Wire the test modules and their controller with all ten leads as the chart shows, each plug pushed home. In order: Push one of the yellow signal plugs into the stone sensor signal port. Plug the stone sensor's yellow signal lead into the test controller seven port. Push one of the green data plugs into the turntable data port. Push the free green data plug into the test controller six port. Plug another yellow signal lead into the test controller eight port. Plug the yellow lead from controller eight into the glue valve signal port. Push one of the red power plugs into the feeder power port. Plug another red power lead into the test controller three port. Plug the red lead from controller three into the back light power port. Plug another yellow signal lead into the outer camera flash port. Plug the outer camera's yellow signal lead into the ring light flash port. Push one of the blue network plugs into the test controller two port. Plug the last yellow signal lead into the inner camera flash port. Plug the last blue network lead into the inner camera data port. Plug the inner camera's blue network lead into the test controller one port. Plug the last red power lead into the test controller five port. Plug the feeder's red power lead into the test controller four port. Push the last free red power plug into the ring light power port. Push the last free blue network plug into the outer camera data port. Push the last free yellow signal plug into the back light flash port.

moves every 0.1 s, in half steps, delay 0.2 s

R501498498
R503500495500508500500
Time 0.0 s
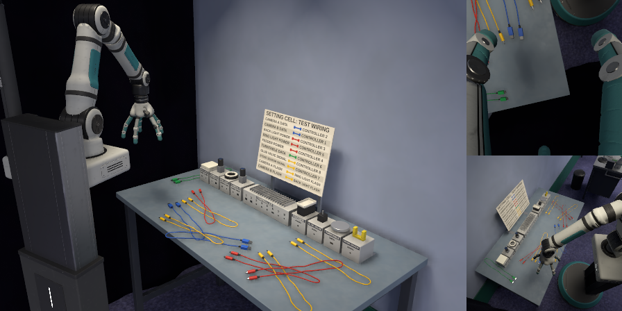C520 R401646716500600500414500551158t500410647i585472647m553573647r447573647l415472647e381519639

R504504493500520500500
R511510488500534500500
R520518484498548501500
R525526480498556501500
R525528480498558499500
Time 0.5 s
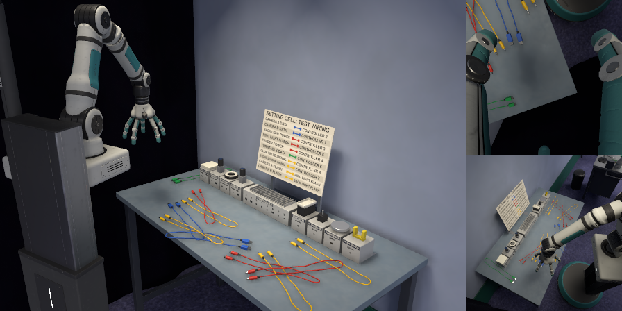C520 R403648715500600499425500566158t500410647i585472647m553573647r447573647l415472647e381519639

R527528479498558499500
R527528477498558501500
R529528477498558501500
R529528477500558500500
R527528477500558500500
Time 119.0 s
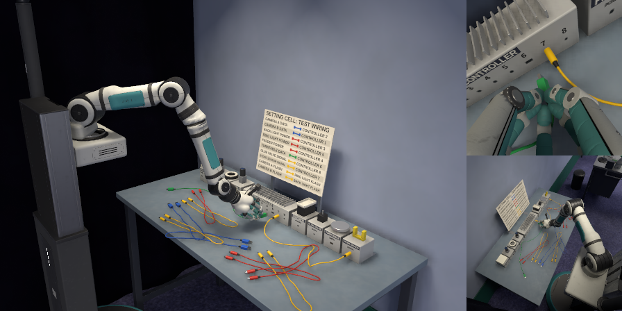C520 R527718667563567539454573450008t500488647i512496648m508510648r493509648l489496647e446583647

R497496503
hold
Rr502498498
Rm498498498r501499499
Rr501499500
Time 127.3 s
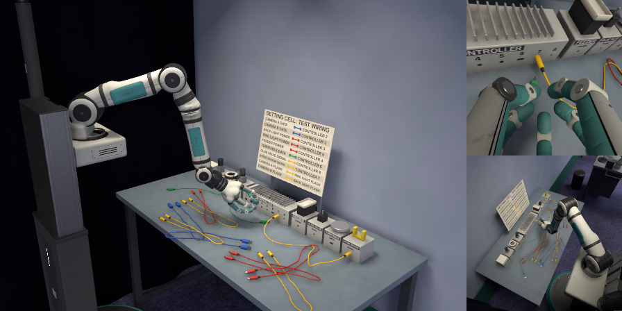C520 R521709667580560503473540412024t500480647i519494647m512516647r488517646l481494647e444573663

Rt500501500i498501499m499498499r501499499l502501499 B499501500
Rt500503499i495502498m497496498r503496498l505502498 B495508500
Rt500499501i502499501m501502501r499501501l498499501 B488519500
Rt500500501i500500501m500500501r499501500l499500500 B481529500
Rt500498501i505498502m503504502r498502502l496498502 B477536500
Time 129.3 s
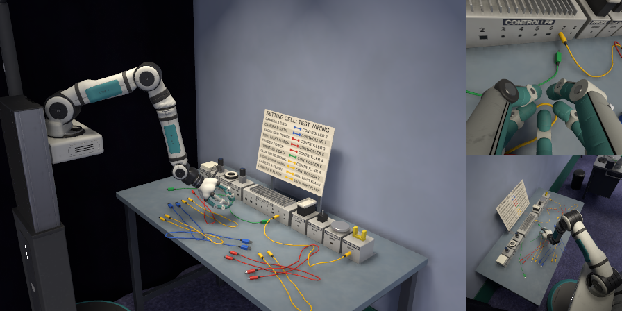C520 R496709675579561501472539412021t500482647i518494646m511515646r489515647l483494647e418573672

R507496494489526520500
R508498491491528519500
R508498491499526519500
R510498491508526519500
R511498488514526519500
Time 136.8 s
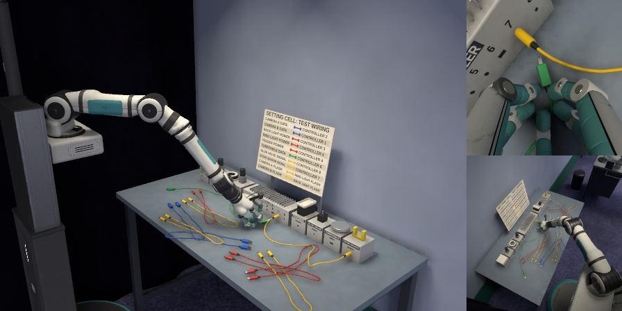C520 R525727669556579524427561469022t500480647i519494646m511515646r488514646l481494647e423601659

R498506501t500503500i498501500m500502502r502502501l502501500
Rt500506500i495502500m498499502r503500502l506502500
Rl505502500
Rt500506500i495501500m497499501r503499501l505502500
Rt500505500i495501500m497498501r503499501l505502500
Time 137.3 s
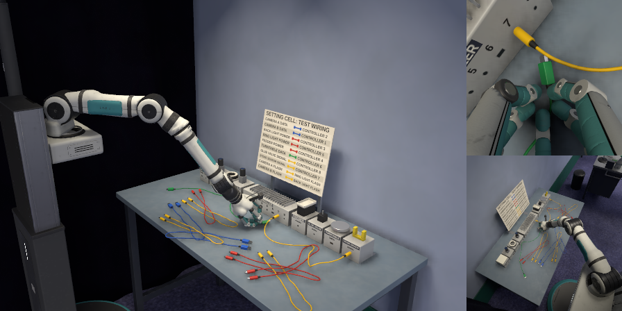C520 R525728669556579524427561469016t500482647i517495647m511512645r489511645l482494647e423602659

Rt500502500i497501500m498500501r502500501l503501500
Rt500504498i494502497m496497498r504498498l507502497
Rt500508496i489504494m493493495r507493495l512504493
Rt500511494i485505491m491490492r509490492l515506490
Rl514505491
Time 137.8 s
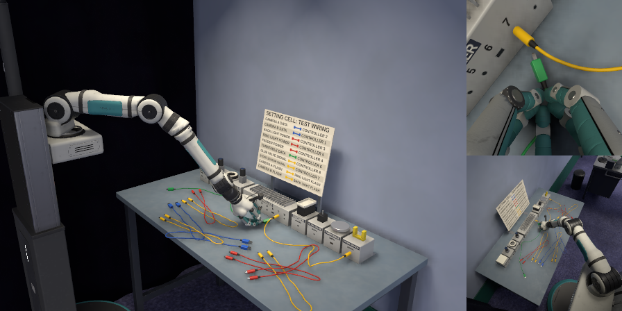C520 R525728669556579524427561469006t500488647i512496647m508508646r492508646l488495647e423602659

R498500499t500499501i499501501m500501502r499503502l501501501
Rt500502499i497501498m499499499r501499499l504502498
R494502495t500499500i499501500m501501501r500502502l501501500
R485502486500494500500m500501501
R475502474500488500500
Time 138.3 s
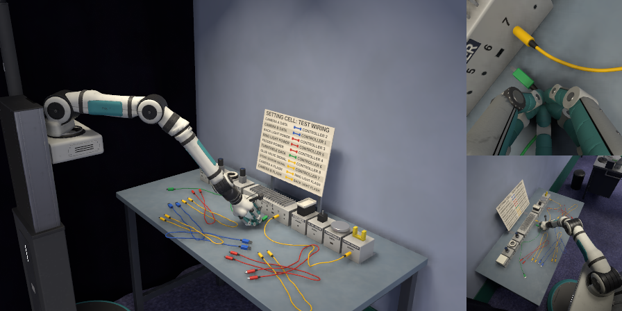C520 R525728669556579524427561469004t500490647i511496647m506508646r494507645l489496648e423602659

R472502469500484500500
R472502469500484500500
R470502471500484500500m500502501r501503502
R470502469500484500500
R470502469500486500500r501504502
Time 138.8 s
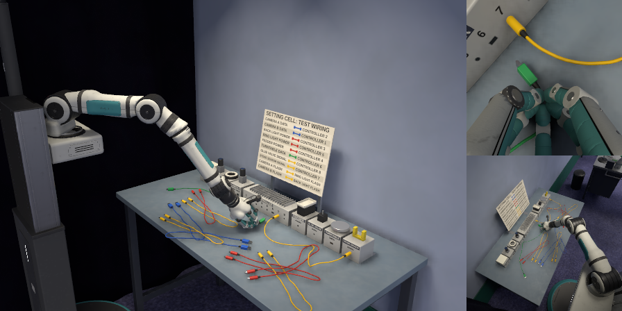C520 R521729664554579530431561461004t500488647i512495648m506507646r493507646l488495648e423601653

R472502469500486500500r501504501
R470502471501484502500m500503501r501505501
R470502469501484502500
R470500471500484500500r501505501
R474502475500486500500
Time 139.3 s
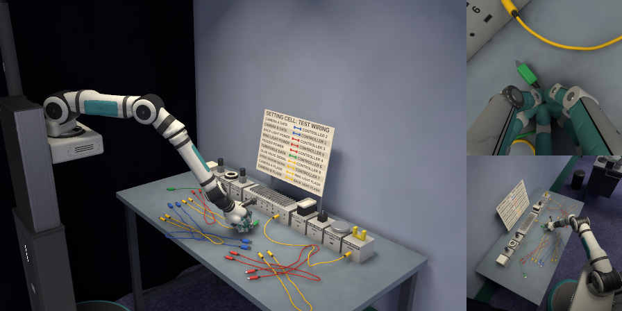C520 R515728656549579537437562453004t500488647i512495648m506507646r494507646l488495648e421599646

R483502484r501505502
Rt500499500i501500499m502505501r499508502l500501499
Rt500495500i504499499m505509501r497511501l496499499
R494502500t500492500i507498499m507513501r494516501l493498499
Rt500490500i509498500m510516501r491519501l491498499
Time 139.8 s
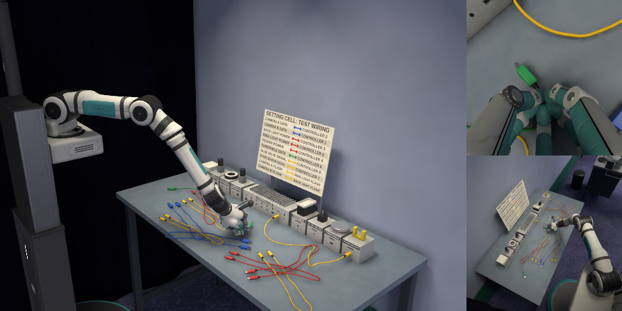C520 R510728651546579541441562447005t500488647i512496648m506508646r494508646l488495648e420599642

Ri507498500m510516502r490519502
Rm509515503r491517503
Rm508513504r492516505
Rr492514505
R492506500m506511505r492514506
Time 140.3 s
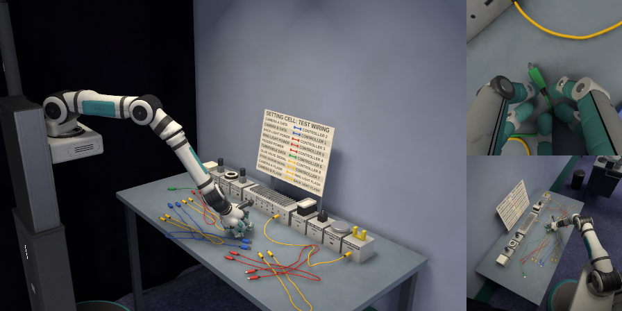C520 R511728651546579541442562447027t500477647i521493646m513517643r488517642l479493646e420599642

R492494500m506511506r492514507
R487478498t500503500i498501500m505508504r494509505l502500500
R472462492500504500500t500505500i496501500m499499501r499500502l504501500
R460448485500506500500m496494499r503494499
R454440480500506500500l503501500
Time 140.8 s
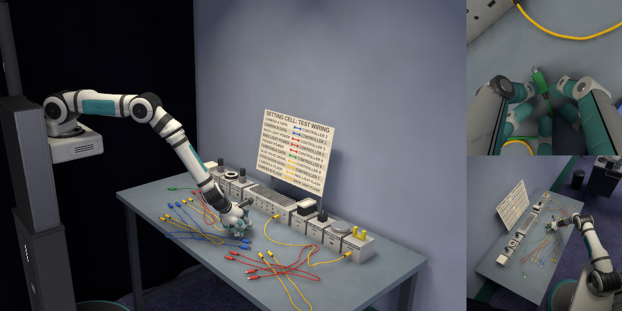C520 R510725651545579541441561447039t500478647i522493646m518525648r483525647l478493646e420596642

R459448483500506500500m497495499r503494499
R476470490m497495500r503495500
Rm497496500
Rm498497500r502497500
hold
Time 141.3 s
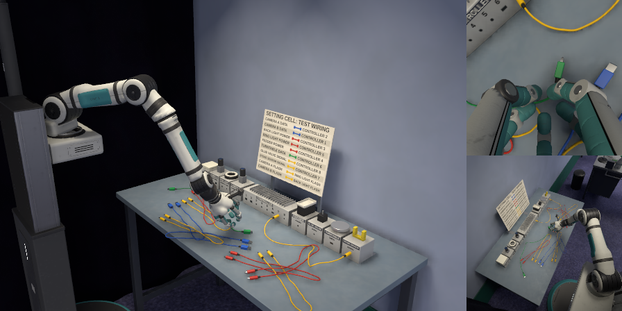C520 R501714647548579538439561450026t500482647i518494646m513518647r487518647l482494647e417579640

R502500506500504500500
R520512517500514500500
R537522526500522500500
R547526532499526498500
R547526532499528498500
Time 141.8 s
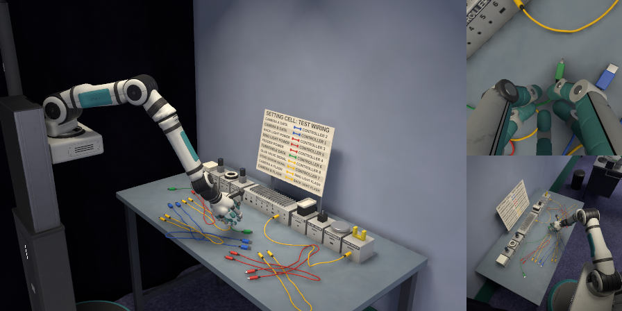C520 R503715649549579537436561453021t500482647i518494646m511515647r489515647l482494646e418581641

R545526532499528498500
R540524528500524500500
R521522515500514500500
R504518501
R497510489
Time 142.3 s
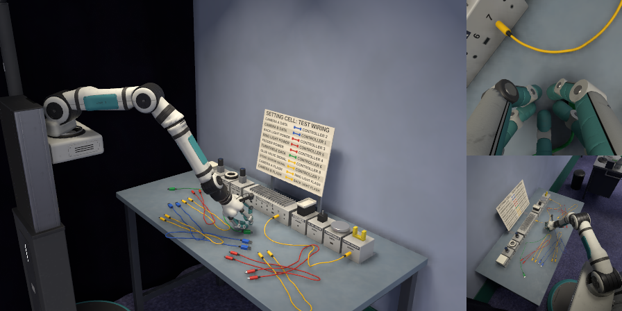C520 R516723656556579524427561469021t500482647i518494646m511515647r489515647l482494646e421590651

R497506482
R496504480m502505503
R494502481m503507503
R495502483m504509504
R494498487m505510505
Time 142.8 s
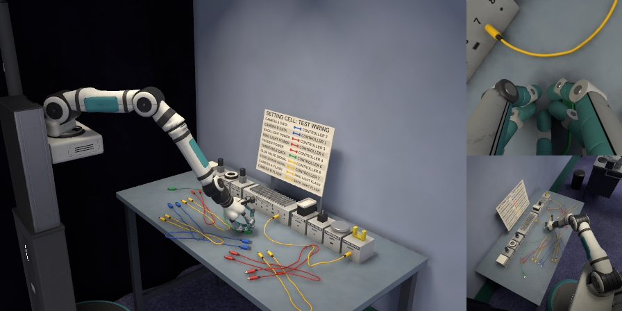C520 R517725654557579523427561471017t500482647i518494646m508509644r489515647l482494646e422593650

R495486491m506511505
R488476495500502500500m507512506
R465472496500506500500
R445472498500508500500m501501501
R436472496500508500500m498496498
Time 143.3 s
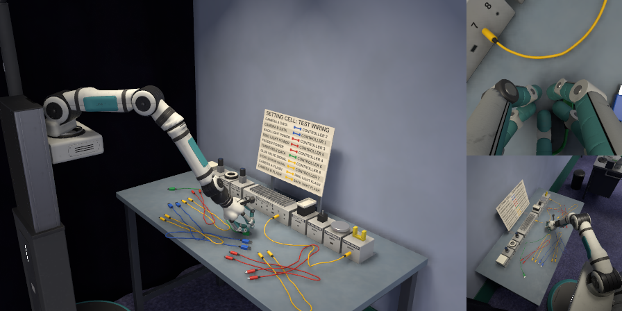C520 R516723651557579522426561471023t500482647i518494646m512517648r489515647l482494646e421591648

R436474496500508500500m497495497
R436476496500510500500m498496498
R444478496500508500500
R468486497
hold
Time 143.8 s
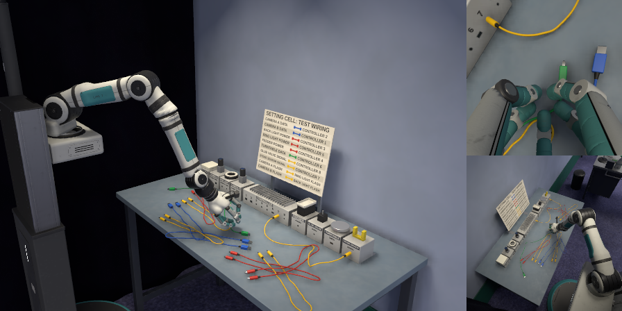C520 R501716650559579518424561477022t500482647i518494646m512516647r489515647l482494646e418576648

hold
hold
R519504501
R541510498
R551514497
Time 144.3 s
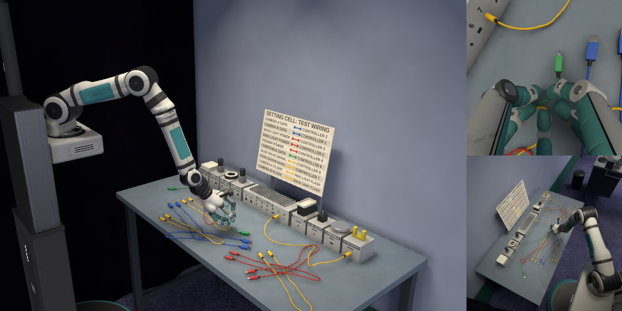C520 R497715650559579517424561479021t500482647i518494646m511515647r489515647l482494646e417573648

R551514497
R549514498
R547514496
R529518498
R508520500
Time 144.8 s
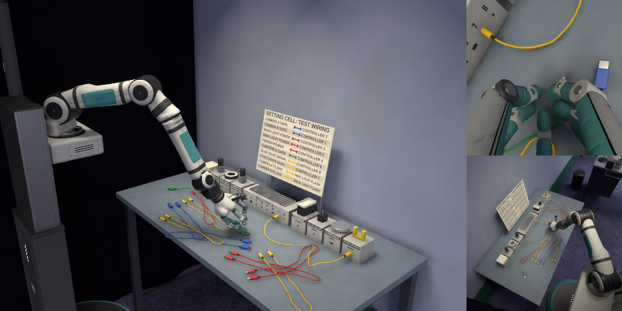C520 R510719649559579517424561478021t500482647i518494646m511515647r489515647l482494646e420583649

R498516501
R499508502
R500502506
R501500510
R502500514
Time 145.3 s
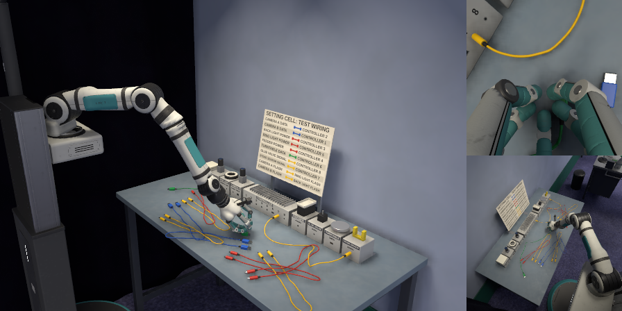C520 R514724649559579517424561478020t500482647i518494646m511514646r489515647l482494646e421589649

R502500514m500503501
R502500514
R502498512m500503501
R502494512
R502488512m500503501
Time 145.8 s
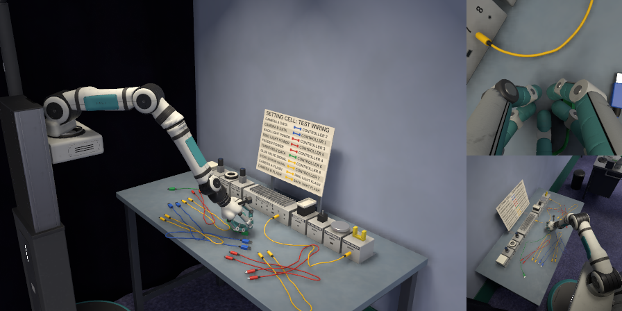C520 R515724652559579517424561478020t500482647i518494646m511514646r489515647l482494646e421590651

R502478512
R497470511m500499500
R475472507500502500500
R452478506500504500500
R441482505500504500500
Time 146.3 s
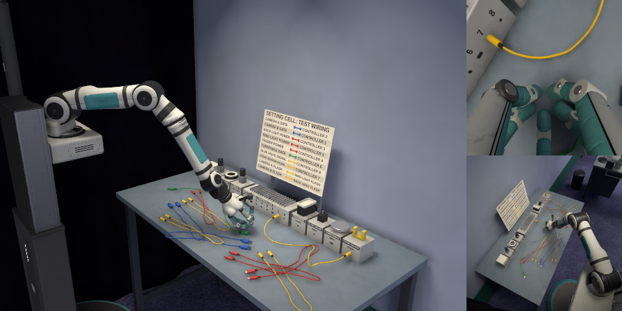C520 R516720655559579517424561478021t500482647i518494646m511516647r489515647l482494646e421587653

R439482506500504500500
R439484504500506500500
R443484505
R463490503500502500500
hold
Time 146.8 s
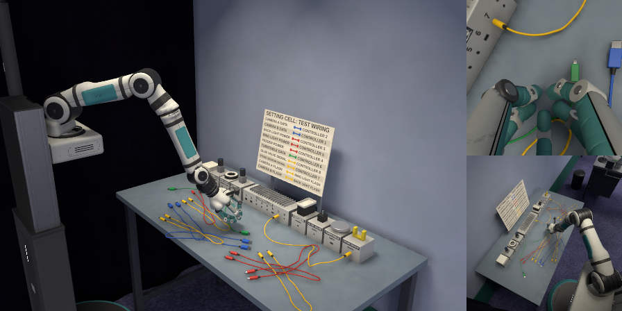C520 R502716656560579514423561482021t500482647i518494646m510515647r489515647l482494646e419575654

hold
R498498501
R499498498t500498500i501500500m501501500r500501500l499500500
R520502484500502500500t500495500i504499500m503504500r497504500l495499500
R541508469t500495500i505499500m504504500l495498500
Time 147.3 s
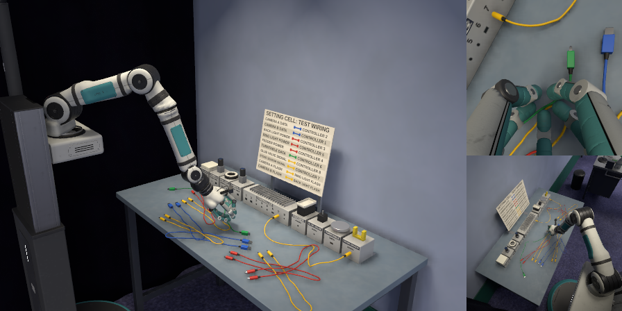C520 R497715657560579514423561483021t500482647i518494646m510515647r489515647l482494646e418573654

R551512460500502500500i504499500
R551512460499504498500
R551512460l499500500
R548512465500502500500
R529516477
